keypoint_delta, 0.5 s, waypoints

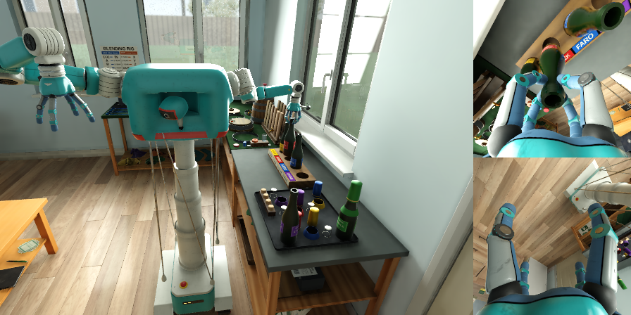R -510 245 744, 0 100 0, 99 0 14, 126, tips 0 -73 123, 72 0 123, 0 72 123, -72 0 123. L 355 495 1527, -1 100 0, 17 0 -98, 23, tips 0 19 121, 18 0 121, 0 -17 121, -18 0 121. Base. Camera 793, 1 44 90, 100 -2 0

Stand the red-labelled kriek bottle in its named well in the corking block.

R500500500t500500500i500500500m500500500r500500500 L502501501497500517503500487t500481489i471500481m500528481r529500480 B500500500
